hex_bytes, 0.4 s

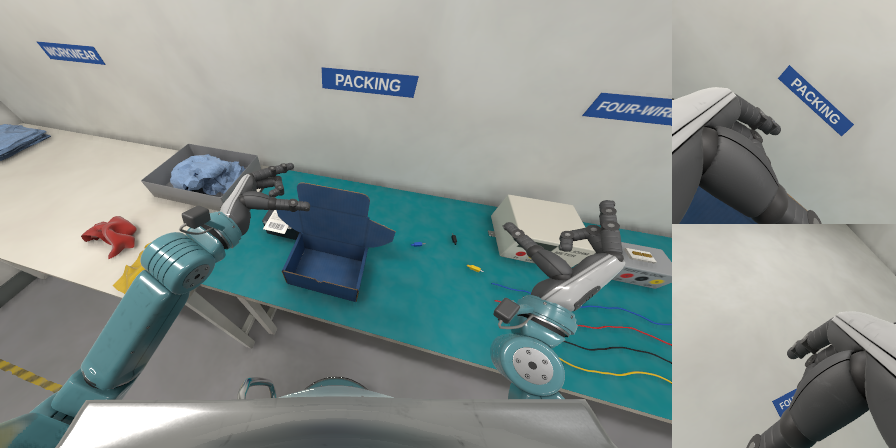R 348 268 232, 5 -12 99, 82 -56 -11, 72, tips 15 -12 123, 16 105 124, 6 43 74. L -78 281 329, 93 8 35, 35 2 -94, 72, tips 15 12 123, 16 -105 124, 6 -44 74. Base. Head 0 50. Camera 650, 0 77 64, 100 0 0

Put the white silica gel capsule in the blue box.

810438842D0097987340F800800800800800800800800800800800800800800800409800800800800800800800800800800800800800800
